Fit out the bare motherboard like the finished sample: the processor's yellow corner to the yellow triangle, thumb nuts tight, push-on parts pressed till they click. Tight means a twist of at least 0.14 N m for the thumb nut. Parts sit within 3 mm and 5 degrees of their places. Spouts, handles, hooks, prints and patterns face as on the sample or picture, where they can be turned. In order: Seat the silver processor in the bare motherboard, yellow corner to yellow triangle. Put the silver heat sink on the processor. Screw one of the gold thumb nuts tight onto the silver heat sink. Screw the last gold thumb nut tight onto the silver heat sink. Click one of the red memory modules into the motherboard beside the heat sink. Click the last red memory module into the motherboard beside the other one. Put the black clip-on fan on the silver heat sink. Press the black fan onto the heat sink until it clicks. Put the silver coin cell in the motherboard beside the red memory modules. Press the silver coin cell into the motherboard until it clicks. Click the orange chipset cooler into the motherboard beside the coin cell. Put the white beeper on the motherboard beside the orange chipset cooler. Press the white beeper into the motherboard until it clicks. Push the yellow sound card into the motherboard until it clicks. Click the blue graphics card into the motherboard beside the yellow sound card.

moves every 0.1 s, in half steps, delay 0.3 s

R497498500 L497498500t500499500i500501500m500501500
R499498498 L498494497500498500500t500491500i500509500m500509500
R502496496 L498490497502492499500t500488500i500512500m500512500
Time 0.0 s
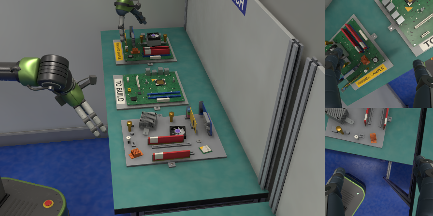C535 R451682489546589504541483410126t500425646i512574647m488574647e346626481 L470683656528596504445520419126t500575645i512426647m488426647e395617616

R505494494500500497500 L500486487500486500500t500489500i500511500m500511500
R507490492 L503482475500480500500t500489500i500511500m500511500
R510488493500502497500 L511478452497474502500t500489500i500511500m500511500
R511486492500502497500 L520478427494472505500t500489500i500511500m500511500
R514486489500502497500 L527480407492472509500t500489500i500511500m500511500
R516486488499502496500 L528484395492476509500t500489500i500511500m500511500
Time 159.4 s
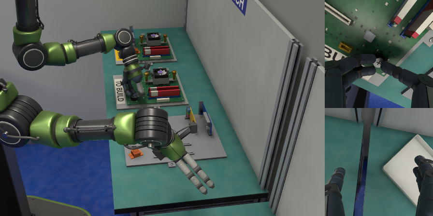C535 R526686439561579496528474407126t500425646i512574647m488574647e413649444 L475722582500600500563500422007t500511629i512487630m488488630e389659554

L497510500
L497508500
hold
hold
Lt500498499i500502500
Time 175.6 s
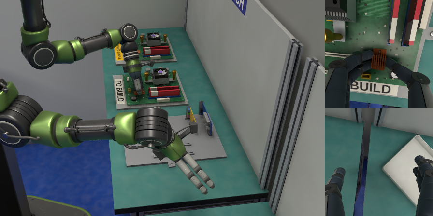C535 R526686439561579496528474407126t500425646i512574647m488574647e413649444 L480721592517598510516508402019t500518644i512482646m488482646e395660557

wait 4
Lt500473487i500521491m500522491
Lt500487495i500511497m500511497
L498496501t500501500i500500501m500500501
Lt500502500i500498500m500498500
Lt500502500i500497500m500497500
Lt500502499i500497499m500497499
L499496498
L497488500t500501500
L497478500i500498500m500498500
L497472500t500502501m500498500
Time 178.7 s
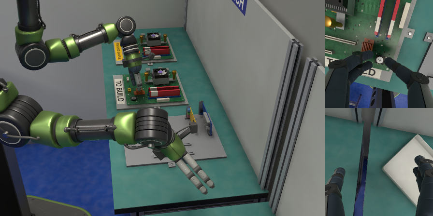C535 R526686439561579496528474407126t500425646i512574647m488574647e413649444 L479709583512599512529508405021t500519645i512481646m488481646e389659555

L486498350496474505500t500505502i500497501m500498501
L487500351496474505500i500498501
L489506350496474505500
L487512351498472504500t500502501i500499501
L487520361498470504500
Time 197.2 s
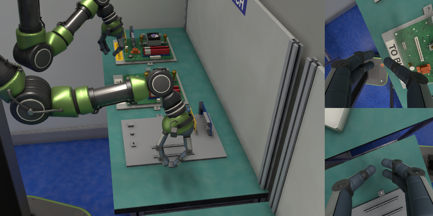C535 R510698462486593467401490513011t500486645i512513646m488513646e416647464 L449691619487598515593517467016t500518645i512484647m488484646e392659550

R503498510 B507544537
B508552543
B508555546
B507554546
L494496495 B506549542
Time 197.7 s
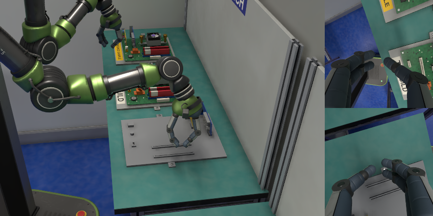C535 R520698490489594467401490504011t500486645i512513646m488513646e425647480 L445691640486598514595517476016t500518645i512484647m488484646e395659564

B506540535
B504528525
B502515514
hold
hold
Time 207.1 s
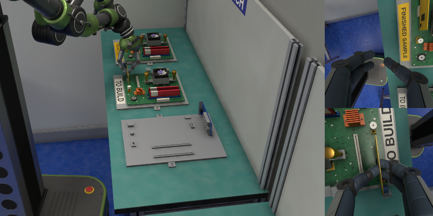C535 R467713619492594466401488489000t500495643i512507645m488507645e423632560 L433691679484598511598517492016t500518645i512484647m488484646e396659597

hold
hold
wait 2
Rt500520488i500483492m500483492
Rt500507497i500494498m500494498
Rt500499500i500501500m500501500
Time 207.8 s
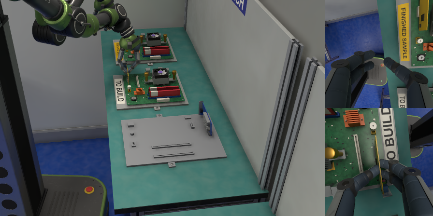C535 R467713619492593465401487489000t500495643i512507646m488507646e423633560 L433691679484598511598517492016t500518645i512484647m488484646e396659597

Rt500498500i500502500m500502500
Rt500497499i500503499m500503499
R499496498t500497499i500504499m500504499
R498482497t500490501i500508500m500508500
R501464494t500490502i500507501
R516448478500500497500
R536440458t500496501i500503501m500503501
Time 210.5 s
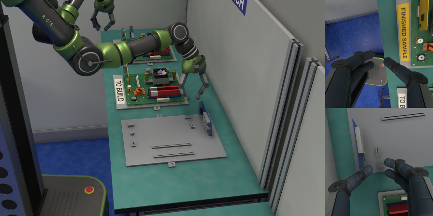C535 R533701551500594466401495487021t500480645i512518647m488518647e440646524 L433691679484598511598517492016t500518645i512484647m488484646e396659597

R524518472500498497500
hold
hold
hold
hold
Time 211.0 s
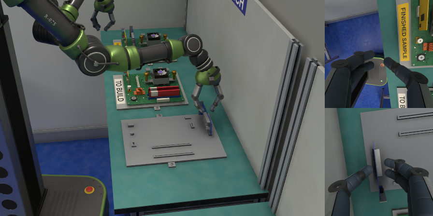C535 R544705539502594466401497487021t500480645i512518647m488518647e447644520 L433691679484598511598517492016t500518645i512484647m488484646e396659597

hold
R497510500
R497522500
R497532500
R497536500
R496534498
R499530498
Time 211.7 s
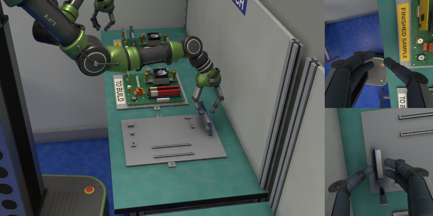C535 R544706539502594466401497486021t500480645i512518647m488518647e447643520 L433691679484598511598517492016t500518645i512484647m488484646e396659597

R499520498
hold
hold
hold
hold
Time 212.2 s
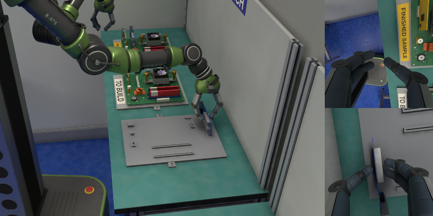C535 R544713539502594466401497486021t500480645i512518647m488518647e448643521 L433691679484598511598517492016t500518645i512484647m488484646e396659597

Rt500505500i500495500m500495500
hold
Ri500495500m500495500
Rt500505500i500495500m500495500
Rt500505500i500495500m500495500
Rt500499500i500498500m500497500
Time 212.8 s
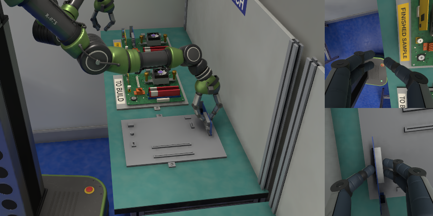C535 R544714539502594466401498486014t500484645i512515647m488515647e448643521 L433691679484598511598517492016t500518645i512484647m488484646e396659597

Rt500510495i500491496m500491496
R498498497t500522488i500483491m500483491
R498482497t500530482i500477488m500477488
R497462500i500478489
R489438508t500527484
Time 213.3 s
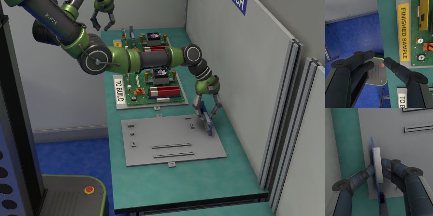C535 R544714539502594466401497486008t500486645i512511646m488511647e448643521 L433691679484598511598517492016t500518645i512484647m488484646e396659597

R479422521500500500500
R457420543
R436426564500500503500
R419442582
R409458592
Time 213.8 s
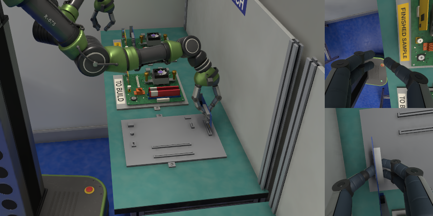C535 R543706541502594466401498486006t500488644i512511646m488511646e446644521 L433691679484598511598517492016t500518645i512484647m488484646e396659597

R404474598
R402486600500502503500
R401494601
R401496601
R401496601500500503500
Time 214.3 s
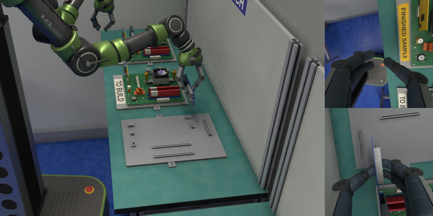C535 R528695556502594466401497486006t500488644i512511646m488511646e438647525 L433691679484598511598517492016t500518645i512484647m488484646e396659597

R401498601
R402498602
R402500602500500503500
R401502601
R402506600
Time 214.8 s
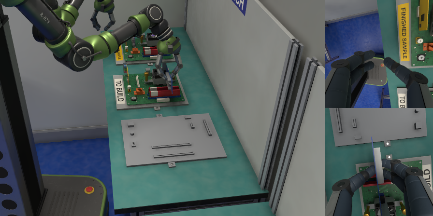C535 R509695577500594465401495487006t500488644i512511646m488511646e431647532 L433691679484598511598517492016t500518645i512484647m488484646e396659597

R402512600
R406522597501500502500
R414538586
R429550572
R451552548501500502500
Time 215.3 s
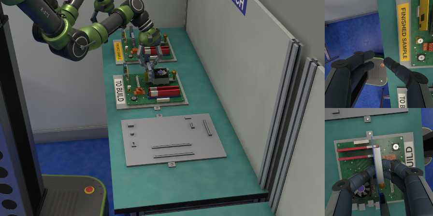C535 R488696600499594465401494487006t500488644i512511646m488511646e426644542 L433691679484598511598517492016t500518645i512484647m488484646e396659597

R471548527
R486532511
hold
hold
hold
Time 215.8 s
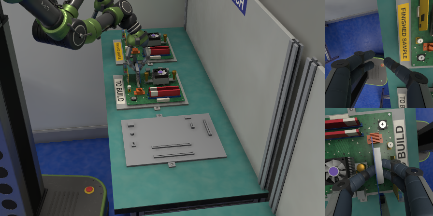C535 R477706612498594465401493487006t500488644i512511646m488511646e423639551 L433691679484598511598517492016t500518645i512484647m488484646e396659597

Rt500526486m500477488
hold
R499500498
R498504497502502503500
R498508497506502505500
R498510497506502505500
R498510497505502504500
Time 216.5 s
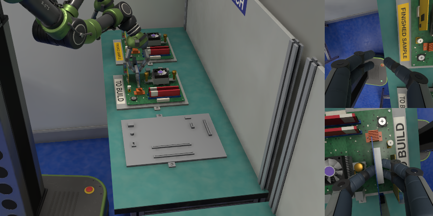C535 R476707612498594465401493487006t500488644i512511646m488511646e423639552 L433691679484598511598517492016t500518645i512484647m488484646e396659597

R498508494
hold
R498502491
hold
R499502496497500500500
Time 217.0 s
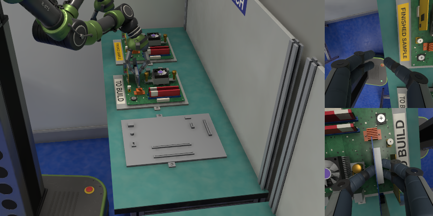C535 R476710612495595468401491488006t500488644i512511646m488511646e424639551 L433691679484598511598517492016t500518645i512484647m488484646e396659597

R497504500494500499500i500477488
R497508502
R496514501
R495520496
R493526490
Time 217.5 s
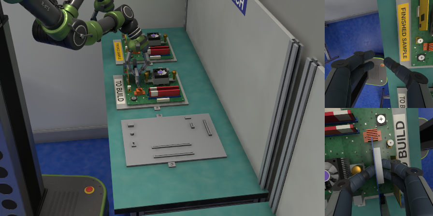C535 R476710611495594467401491488006t500488644i512511646m488511646e424639551 L433691679484598511598517492016t500518645i512484647m488484646e396659597

R492532489
R492536486t500527484i500478489m500478489
R493534488498500501500
hold
R492526489
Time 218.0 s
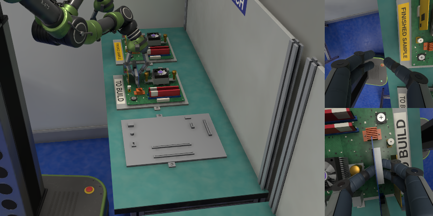C535 R476712612496594466401492488006t500488644i512511646m488511646e424638553 L433691679484598511598517492016t500518645i512484647m488484646e396659597

R494516492
R496506495
R499496498
R497494500
R497494500
hold
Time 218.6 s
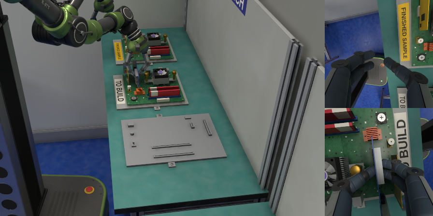C535 R476712612496594466401491488006t500489643i512511645m488511645e425638553 L433692679484598511598517492016t500518645i512484647m488484646e396659597

hold
Rt500520489i500483492m500482492
Rt500507497i500494498m500494498
Rt500499500i500501500m500501500
Rt500498500i500502500m500502500
R499498498t500498500i500503500m500503500
R499496498
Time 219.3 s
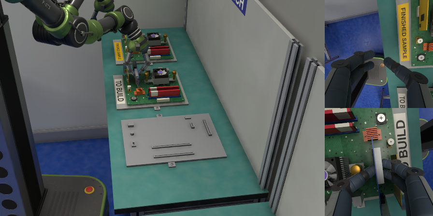C535 R476711612495594466401491488007t500488643i512511646m488512646e425638553 L433691679484598511598517492016t500518645i512484647m488484646e396659597

R499482498
R498464497i500502500m500502500
R495438496t500498501i500503500m500503500
R489416496t500497501m500503500
R470402497t500497501
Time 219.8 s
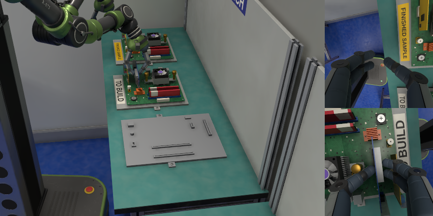C535 R476710612496594466401491488013t500485644i512515646m488515646e424638553 L433691679484598511598517492016t500518645i512484647m488484646e396659597

R448400497t500497501i500502500
R426416499
R416436499m500501500
R423460498
R440476498
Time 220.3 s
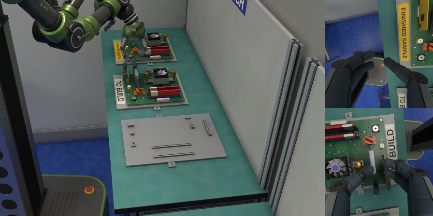C535 R471693612496594466401491488020t500481645i512518646m488518646e422641550 L433691679484598511598517492016t500518645i512484647m488484646e396659597

R463486498
R480494497
hold
hold
hold
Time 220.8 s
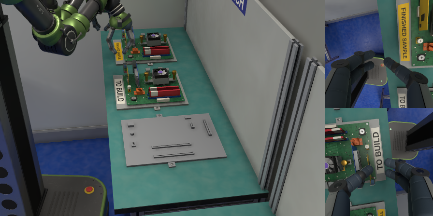C535 R459686612496594466401491488021t500481645i512519646m488519646e416644548 L433691679484598511598517492016t500518645i512484647m488484646e396659597

hold
hold
hold
hold
hold
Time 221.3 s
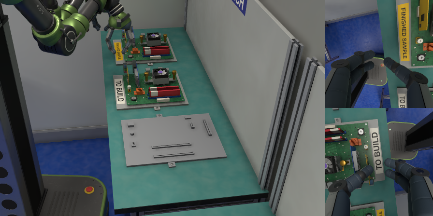C535 R459686612495594466401491488021t500481645i512519646m488519646e416644548 L433691679484598511598517492016t500518645i512484647m488484646e396659597

hold
hold
hold
hold
hold
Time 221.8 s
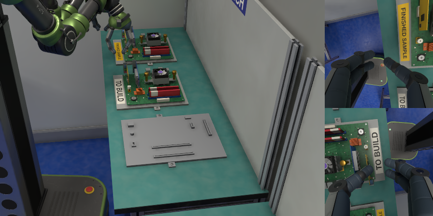C535 R459686612495594466401491488021t500481645i512519646m488519646e416644548 L433691679484598511598517492016t500518645i512484647m488484646e396659597

done
